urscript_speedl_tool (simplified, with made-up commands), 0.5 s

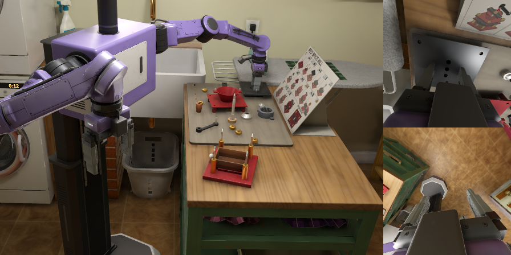R -164 542 830, 0 100 0, -62 0 -78, 94. L 347 805 1930, 0 100 0, 3 0 -100, 59. Base. Camera 851, 2 48 88, 100 -4 0

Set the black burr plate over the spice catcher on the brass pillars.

right: speedl(in_tool([0.000, 0.000, 0.000, 0.00, 0.00, 0.00]), a=5)
right: rq_move(0)
left: speedl(in_tool([-0.001, 0.005, -0.151, 0.00, 0.00, 0.00]), a=5)
left: rq_move(72)
set_base([0.000, 0.000, 0.000])
